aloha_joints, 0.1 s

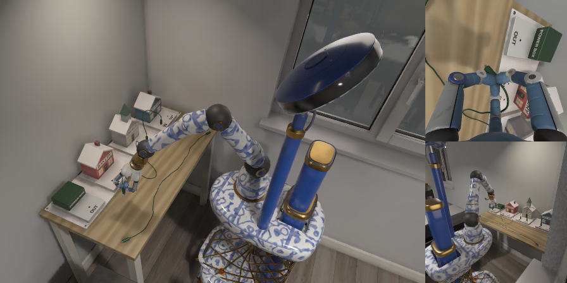R joints -41 30 -11 102 20 23 26, 540 317 135, 35 27 -90, 93 -22 29, 1, tips 0 -7 130, 8 3 133, -9 3 133. Torso joints 515. Base. Camera -134 962 1277, 29 -67 -68, -88 -47 9
[-0.716, 0.528, -0.195, 1.779, 0.353, 0.408, 0.458, 0.01, 0.000, -0.007, 0.130, 0.008, 0.003, 0.133, -0.009, 0.003, 0.133, 0.515, 0.000, 0.000, 0.000]

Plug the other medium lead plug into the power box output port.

[-0.729, 0.535, -0.187, 1.776, 0.290, 0.340, 0.379, 0.00, 0.000, -0.001, 0.126, -0.006, -0.004, 0.122, 0.006, -0.003, 0.121, 0.515, 0.000, 0.000, 0.000]
